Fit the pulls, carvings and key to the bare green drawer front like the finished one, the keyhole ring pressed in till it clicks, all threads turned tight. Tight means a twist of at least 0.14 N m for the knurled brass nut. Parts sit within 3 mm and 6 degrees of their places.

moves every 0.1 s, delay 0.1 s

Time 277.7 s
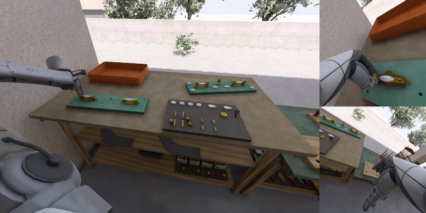C539 R652554270500600500549500587103t509490633i525612635m507613635r489613631e610485166 L378602412500600500547500412011t516464634i525438635m507436635r489456567e372519307 E529539

Lt502475490r500499497
Lt502474490i498513495m499515493r500499497
Lt502474490r500499497
L500498499500502500500t502473489
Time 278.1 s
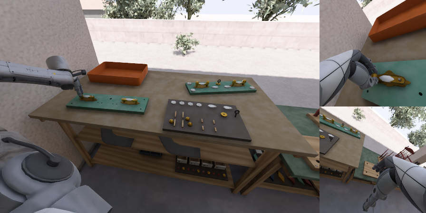C539 R652554270500600500549500587103t509490633i525612635m507613635r489613631e610485166 L378602412500600500547500412011t516464634i526438635m507436635r489455563e372519307 E529539

L500498499500512500500t502472489r500499498
L500498498500523500500t502472488m499516492r500498499
L500498498500529499500t502471488i497513495
L499498499501530499500t502471488m500517492
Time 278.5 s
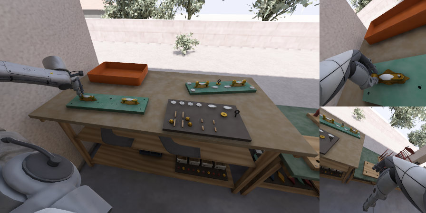C539 R652554270500600500549500587103t509490633i525612635m507613635r489613631e610485166 L378602411499600499526500403010t516463634i526439635m506436635r489454560e372517305 E529539

L499498499501530500500t502472488
L500498500500528500500t502472489
L502498500500518500500t501472489i496515494
L503498499500507500500t501472488m498514492
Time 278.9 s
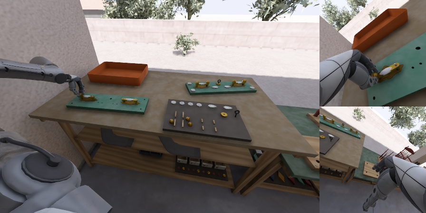C539 R652554270500600500549500587103t509490633i525612635m507613635r489613631e611485166 L378603411500600500486500401010t516464634i527437635m507438635r489453560e372517306 E529539

L503498499500502500500t502471488
L502498499t502471488
Lt501472488
Lt501478492i497512496m501510495
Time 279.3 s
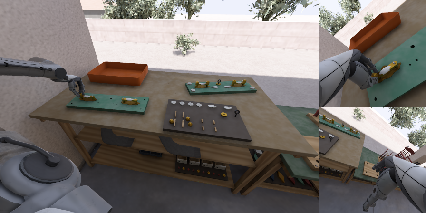C539 R652554270500600500549500587103t509490633i525612635m507613635r489613631e611485166 L378603411500600500483500401009t516463634i527438635m505439635r489453560e372517306 E529539

Lt500492498i499504499m500503499
Lt500501500i500499500m500499500
hold
Lm500499500
Lt500500499i500499500m500499500
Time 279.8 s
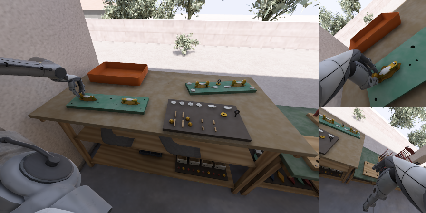C539 R652554270500600500549500587103t509490633i525612635m507613635r489613631e611485166 L378602412500600500483500401013t516466634i527436636m505437635r489453560e372517306 E529539

Lt500502500i500497500m500497500
Lt499505500i500493500m500491500r500501503
Lt499506500i499493500m501489500r500503506
Lt499503500m501493500r500503507
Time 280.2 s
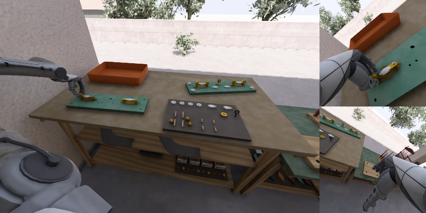C539 R652554270500600500549500587103t509490633i525612635m507613635r489613631e610485166 L378602412500600500483500401025t515471634i526430636m505429635r489455564e372517306 E529539

Lm501499500r500502506
Lt500499500m501501500r500500504
Lr500500503
hold
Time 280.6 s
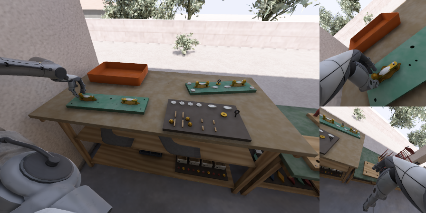C539 R652554270500600500549500587103t509490633i525612635m507613635r489613631e610485166 L378602412500600500483500401027t515471634i526428636m507427635r489456571e372517306 E529539

L500497499
L500492499
L502485498
L513478495500501500500
L526476491500502500500
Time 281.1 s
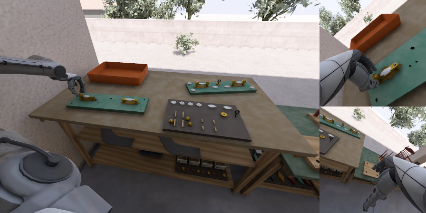C539 R652554270500600500549500587103t509490633i525612635m507613635r489613631e611485166 L379599411500600500483500401027t515471634i526428636m507427635r489457571e372515304 E529539

L540482487500503500500
L549490485500503500500
L555496484500503500500
L555499484500504499500e499501499
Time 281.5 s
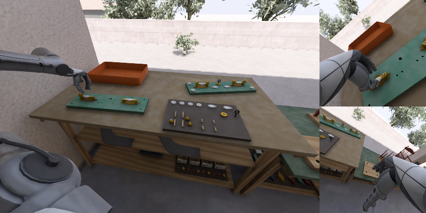C539 R652554270500600500549500587103t509490633i525612635m507613635r489613631e610485167 L397592406499600500479500402027t515471634i526428636m507427635r489457571e372511301 E529539

L554499484500504499500
L554499484500504499500
L554500483500504499500
L555500484500503499500
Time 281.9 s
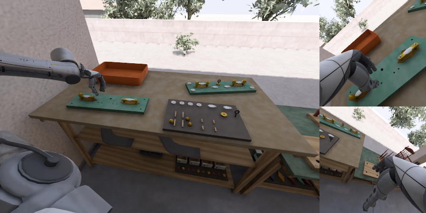C539 R652554270500600500549500587103t509490633i525612635m507613635r489613631e610485166 L420592400499600500474500404027t515471634i526428636m507427635r489457571e372513302 E529539

L555499484500503500500
L555499484500504500500
L553499484500504499500
L553499484500504499500
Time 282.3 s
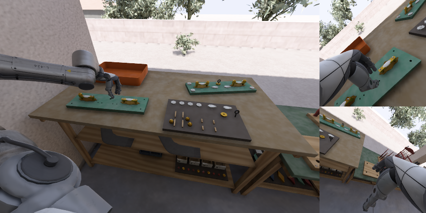C539 R652554270500600500549500587103t509490633i525612635m507613635r489613631e610485166 L444592393499600501469500405027t515471634i526428636m507427635r489457571e373520311 E529539

L554499484500504499500
L554499484499504500500
L554500484499504500500e520528537
L554500484500504500500e524530538
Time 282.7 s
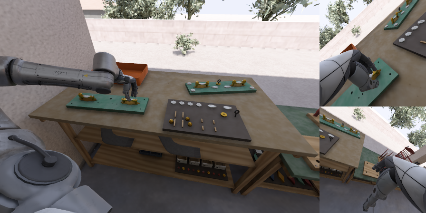C539 R652554270500600500549500587103t509490633i525612635m507613635r489613631e610485166 L467592386500600500464500407027t515471634i526428636m507427635r489457571e379532325 E529539

L555499484500503499500e530530539
L554499483500503499500
L554499483500504500500
L554499483500504500500
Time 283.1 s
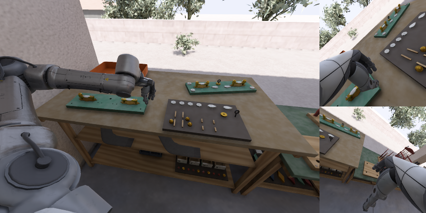C539 R652554270500600500549500587103t509490633i525612635m507613635r489613631e610485166 L490592380500600500459500409027t515471634i526428636m507427635r489457571e394544341 E529539

L554499484500504500500
L554500484500504500500
L553500484500503500500e553515525
L552502484500503499500e553510521
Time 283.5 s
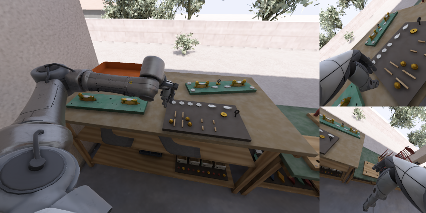C539 R652554270500600500549500587103t509490633i525612635m507613635r489613631e610484166 L514593373500600500454500411027t515471634i526428636m507427635r489457571e415552354 E529539

L543508487500503499500e543514514
L530514491500503500500e530517508
L515514495e515514503
L504514497e504509501
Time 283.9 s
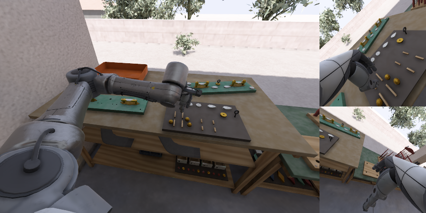C539 R652555270500600500549500587103t509490633i525612635m507613635r489613631e609485166 L530597368499600500450499413027t515471634i526428636m507427635r489457571e429558358 E529539

L499508499e499504500
L498503500e498505499
L499499500e498503499
Le500501500
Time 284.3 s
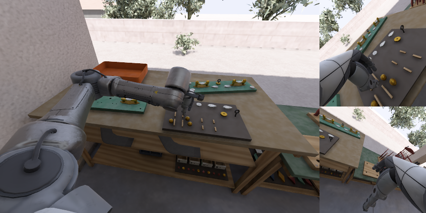C539 R652555270500600500549500587103t509490633i525612635m507613635r489613631e610484166 L531600368500600500450500413027t515471634i526428636m507427635r489457571e429560358 E529539

hold
hold
hold
hold
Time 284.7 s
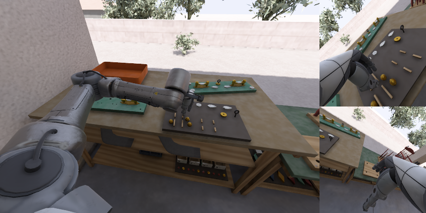C539 R652555270500600500549500587103t509490633i525612635m507613635r489613631e610485166 L531600368500600500450500413027t515471634i526428636m507427635r489457571e429559358 E529539

L498500500
hold
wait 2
L503502498i500499500
L506507496
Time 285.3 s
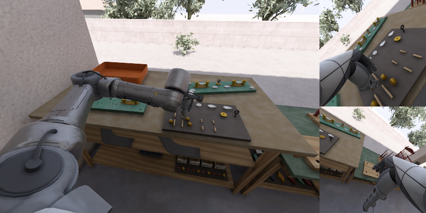C539 R652555270500600500549500587103t509490633i525612635m507613635r489613631e610485166 L531600368500600500450500413027t515471634i526428636m507427635r489457571e430560358 E529539

L507516495
L506521496501500499500
L503519497
L500512499
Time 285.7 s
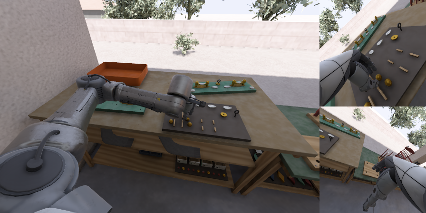C539 R652555270500600500549500587103t509490633i525612635m507613635r489613631e610485166 L534608367500600500450500413028t515471634i526427636m507427635r489457571e432565358 E529539

L498507499
hold
L499500500
hold
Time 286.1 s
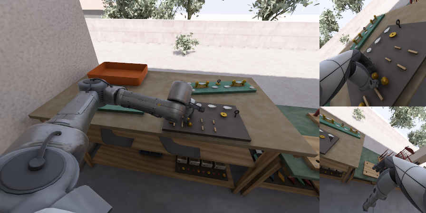C539 R652555270500600500549500587103t509490633i525612635m507613635r489613631e610485166 L534610367501600500450501413028t515471634i526427636m507427635r489457571e432567357 E529539

hold
hold
Lt500498500i500504500m500503500
Lt501496500i500506500m500505500
Li500506500m500505500
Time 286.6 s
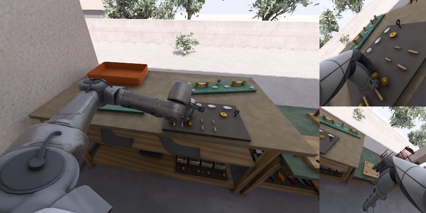C539 R652555270500600500549500587103t509490633i525612635m507613635r489613631e610485166 L534610367501600500450501413023t515469634i526431636m507430635r489457571e432567357 E529539

Lt500497501i500506500m500505500
Lt500497501i500506500m500505500
Lt501496500i500506500m500505500
L499500499t500500499i500501499m500505500
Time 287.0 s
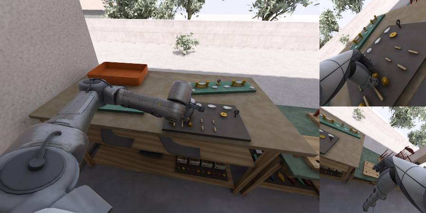C539 R652555270500600500549500587103t509490633i525612635m507613635r489613631e610485166 L534610367501600500450501413015t516467635i526436636m507437635r489457571e432567357 E529539

Lm500505500
Lm500503500
Lt501492499i499506499m500501499
Lt501486497i499508499m500502498r500500497
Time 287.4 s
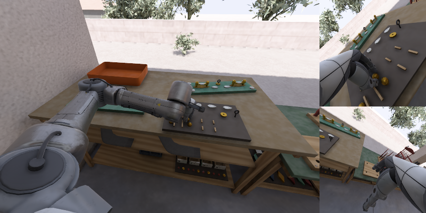C539 R652555270500600500549500587103t509490633i525612635m507613635r489613631e610485166 L534610367501600500450501413014t516468634i526437635m507440636r489457571e432567357 E529539

Lt501488498i499506499
Lt501488497i498507498m500504498r500500497
Lt501489497r500500497
Lt501488497r500500497
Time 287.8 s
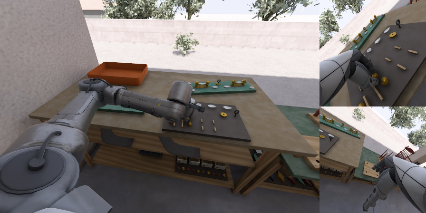C539 R652555270500600500549500587103t509490633i525612635m507613635r489613631e610485166 L534610367501600500450501413012t516466635i526437636m507439635r489456567e432567357 E529539

Lt501488497r500500497
L499498500t501488496r500499497
L499496500t501487496i499508497r500499497
L499491500t501487497r500499497
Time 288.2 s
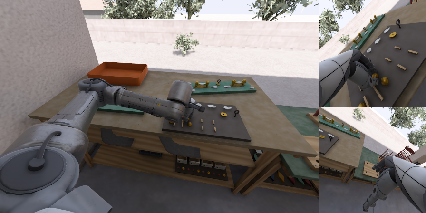C539 R652555270500600500549500587103t509490633i525612635m507613635r489613631e610485166 L534610367500600500450501413012t516466634i526437636m507439635r489456563e432566357 E529539

L499485499t501487497r500499498
L500482499t501487496
L500483499t501487496m499505498r500498499
L499488500t501487496i498509497e502488502
